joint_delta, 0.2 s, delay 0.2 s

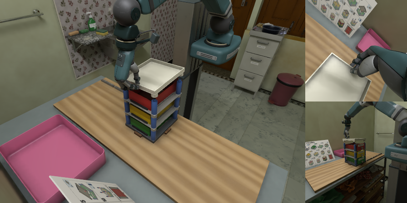R joints 96 43 66 64 -2, 11 -600 1126, 3 50 -86, -7 -86 -50, 0, tips 15 38 124, 24 52 125, 7 55 125. Torso joints 739. Base. Camera 391 -991 1486, -48 62 -63, 78 62 2

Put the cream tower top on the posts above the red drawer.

R500504511485504499t503518493i497489495m499493497
